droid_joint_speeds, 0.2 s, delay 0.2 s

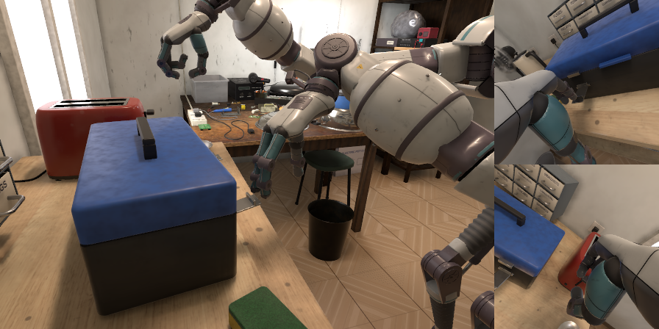R joints 107 28 -36 64 47 -88 8, 985 -297 256, 1 0 -100, 99 13 1, 10, tips 24 37 133, 26 80 135, 8 54 93. L joints 96 20 -57 96 20 -114 79, 836 54 110, 10 7 -99, -81 -57 -12, 117, tips 22 11 152, 30 -125 154, 6 -127 154. Torso joints 410. Camera 1040 543 361, -25 -89 -39, -96 26 1

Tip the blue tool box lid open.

[0.00, -0.01, 0.00, -0.02, 0.00, 0.01, -0.01, 0.92, 0.000, 0.000, 0.000, 0.000, 0.000, 0.000, 0.000, 0.000, 0.000, 0.22, -0.07, -0.39, -0.10, -0.46, 0.27, 0.02, 0.14, 0.001, -0.011, 0.002, 0.000, 0.005, 0.003, 0.000, -0.001, 0.000, 0.000]
